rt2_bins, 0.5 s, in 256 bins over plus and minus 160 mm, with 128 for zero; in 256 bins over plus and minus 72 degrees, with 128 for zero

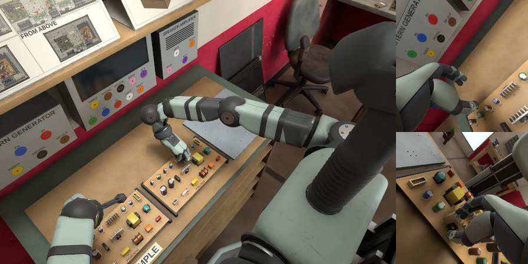R 499 -60 57, -3 -1 -100, -99 -12 3, 35, tips 12 15 104, 20 63 105, 6 63 105, -8 34 51. L 510 298 154, 0 0 -100, -100 0 0, 44, tips 12 -11 104, 20 -67 105, 5 -67 106, -9 -34 55. Base. Camera 93 338 904, 40 -49 -78, -75 -66 3

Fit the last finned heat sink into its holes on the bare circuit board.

0 124 124 172 128 127 120 113 128 127 128 128 129 128 128 129 128 128 128 129 128 128 128 128 128 128 115 128 128 128 128 128 128 128 128 128 128 128 128 128 128 128
